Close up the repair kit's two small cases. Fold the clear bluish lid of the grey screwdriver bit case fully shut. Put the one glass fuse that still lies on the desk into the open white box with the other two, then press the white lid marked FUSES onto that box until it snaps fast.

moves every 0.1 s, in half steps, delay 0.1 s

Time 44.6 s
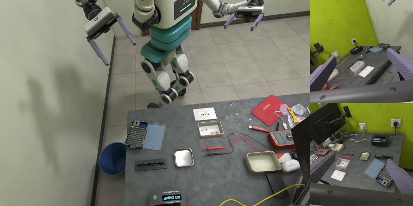C555 R454607383551550429414538466128e488542438 L597637459440507420423522560128e604670568

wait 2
R499502499
R496504498501502501500
R493506496503504503500e506506486
R492508494503504503500e509508481
R490512493504506504500e509512475
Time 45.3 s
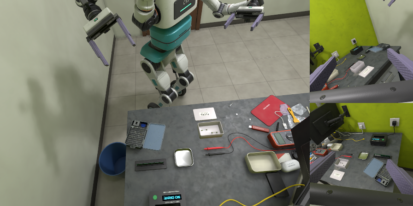C555 R453608383549551429413538468128e489543436 L597637459440507420423522560128e604670568

R486514494504506504500e512514472
R483516494504508507500e511516468
R481518491505510509500e514518465
R476520489507510510500e516522461
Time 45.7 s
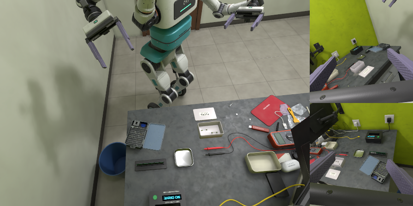C555 R450612381542556428410535474128e492547429 L597637459440507420423522560128e604669568

R472522491507512510500e514528457
R468522492507512513500e516534452
R465522492507514513500e516538450
R462522494507516516500e517542448
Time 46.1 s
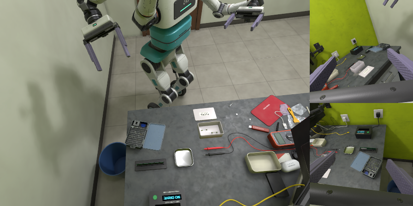C555 R444616379531563428405528484128e495554419 L597637459440507420423522560128e604670568

R456522497506516519500e516548447
R452520498508516520500e512554445
R448516500508516523500e512560445
R443514501508516526500e509564445
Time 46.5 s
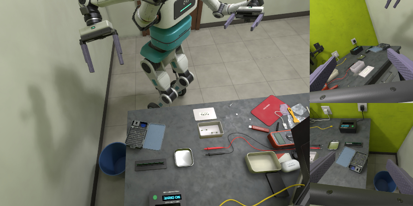C555 R434621378512570429401514497128e498566407 L597637459440507420423522560128e604670568

R440510504507516529500e506570448
R438502506507516531500e502576449
R437494509506516533500e498580450
R436488510506516536500e493584454
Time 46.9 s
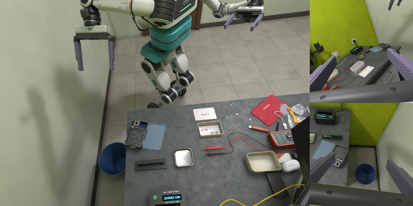C555 R420622379487574434401491509128e498582395 L597637459440507420423522560128e604670568

R437480512507514540500e487588460
R439470513508512541500e480590464
R442460513507512543500e476592468
R447450511507510546500e467594473
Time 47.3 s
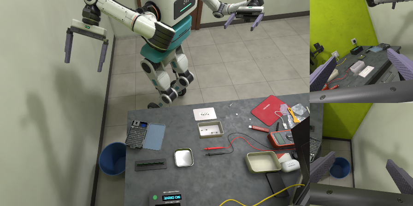C555 R407617382459569441409461518128e494602387 L597637458440507420423522560128e604670568

R454440510508506550500e464592479
R462432506510504551500e452586487
R474424502510504551500e449584493
R486420497511500553500e445582497
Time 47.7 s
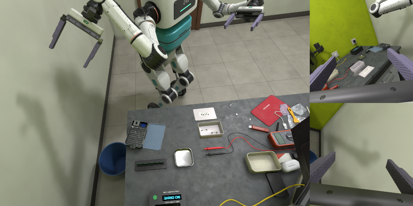C555 R397603384433552447431429518128e484621384 L597637459440507420423522560128e604670568

R499416490512498557500e442576505
R511412482513496558500e436568510
R525412474515492557500e427556513
R540416463518488557500e423546517
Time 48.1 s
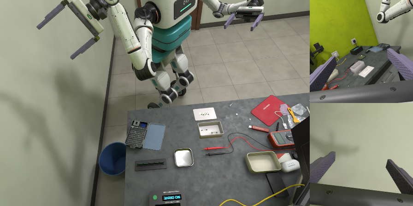C555 R398584381417524450468406508128e469636386 L597637458440507421423522560128e604670568

R555420454521484557500e422536518
R570430443523482557500e421526521
R583444436526482558500e424518524
R592460431529480558500e426510526
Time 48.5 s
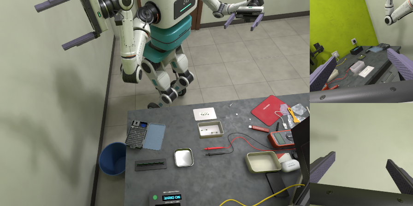C555 R412567370418496442511401491128e452642391 L597637459440507421423522560128e604669568

R600478429531478556500e428500526
R606496429535478555500e434490523
R607516430536480554500e437480523
R606534432538482552500e445474521
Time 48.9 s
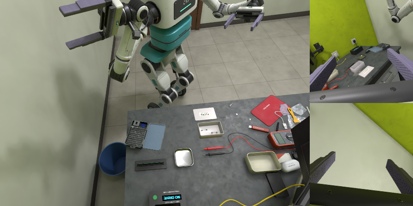C555 R434564355434480428554420473128e437640396 L597637459440507421423522560128e604670568

R601552436541482550500e453468517
R595568444542484548500e461464514
R588580451542486548500e467462512
R579590456542486545500e473460509
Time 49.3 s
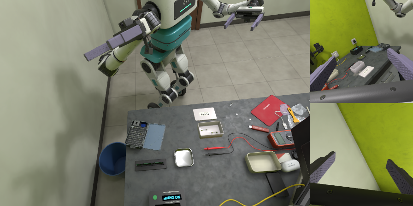C555 R456577341450481415582458462128e427632399 L597637459440507421423522560128e604670568

R569600466542488543500e479460506
R556606475542490543500e487460504
R546608482541492541500e490460501
R536610489540494540500e500462497
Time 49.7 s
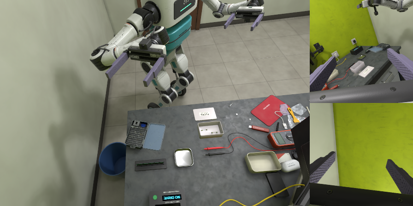C555 R470599334461494408592500461128e424622400 L597637459440507420423522560128e604670568

R526608495538496538500e500462494
R515604502537496537500
R508598509534498534500
R501592513533500532500
